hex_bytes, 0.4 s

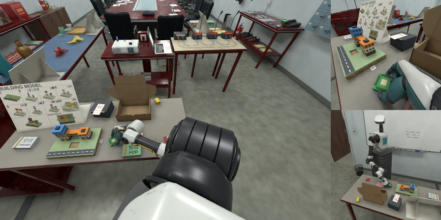R -320 714 386, -49 80 -36, -59 0 81, 31, tips 15 15 124, 14 77 125, 7 44 71, -10 40 64, -21 39 57. Base. Head -65 48. Camera 729, 0 74 67, 100 0 0

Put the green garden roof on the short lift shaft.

8D58046E5800800800D657F27A982F7F785182D8018027C78028057CD8048097DB800800800800800
